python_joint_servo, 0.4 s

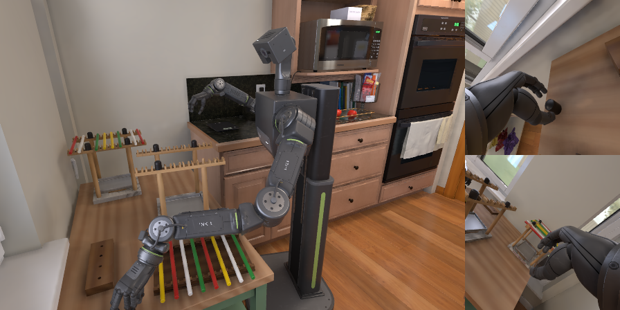R joints 131 113 -103 124 107 -61 -16, 392 -389 350, 34 19 -92, 81 44 39, 38, tips 12 13 105, 20 64 106, 5 65 106, -8 34 56, -18 33 50. L joints 34 45 -29 68 13 -60 59, 608 502 39, 11 11 -99, -70 -70 -15, 39, tips 12 -14 105, 20 -65 106, 6 -65 105, -8 -34 55, -18 -33 50. Torso joints 698. Base. Camera 423 1023 614, -15 -93 -35, -99 17 -2
right.servo_j([2.284, 1.970, -1.793, 2.158, 1.864, -1.071, -0.271])
right.gripper.move(0.038)
right.move_thumb(0.012, 0.013, 0.105)
right.move_index(0.020, 0.064, 0.106)
right.move_middle(0.005, 0.065, 0.106)
right.move_ring(-0.008, 0.034, 0.056)
right.move_little(-0.018, 0.033, 0.050)
left.servo_j([0.600, 0.778, -0.500, 1.178, 0.234, -1.052, 1.025])
left.gripper.move(0.039)
left.move_thumb(0.012, -0.014, 0.105)
left.move_index(0.020, -0.065, 0.106)
left.move_middle(0.006, -0.065, 0.105)
left.move_ring(-0.008, -0.034, 0.055)
left.move_little(-0.018, -0.033, 0.050)
torso.move(0.698)
base.move(0.000, 0.000, 0.000)

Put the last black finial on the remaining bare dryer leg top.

right.move_middle(0.005, 0.065, 0.105)
right.move_little(-0.017, 0.033, 0.050)
left.servo_j([0.592, 0.752, -0.506, 1.130, 0.207, -1.007, 1.039])
left.move_thumb(0.012, -0.013, 0.105)
